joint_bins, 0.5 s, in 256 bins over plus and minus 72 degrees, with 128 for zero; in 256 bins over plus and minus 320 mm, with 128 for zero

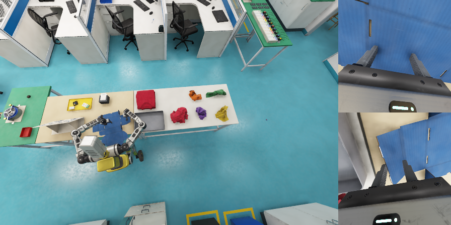R joints 91 52 -98 90 -81 76 -144, 484 -249 63, 0 19 -98, 0 98 19, 41. L joints 95 15 -113 81 -81 69 -117, 482 51 15, 1 0 -100, 0 -100 0, 84. Torso joints 349. Base. Camera -150 -611 1682, 32 -13 -94, -28 -96 4

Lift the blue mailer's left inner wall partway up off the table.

123 125 123 126 117 125 132 94 128 128 128 128 128 128 128 195 128 128 128 128
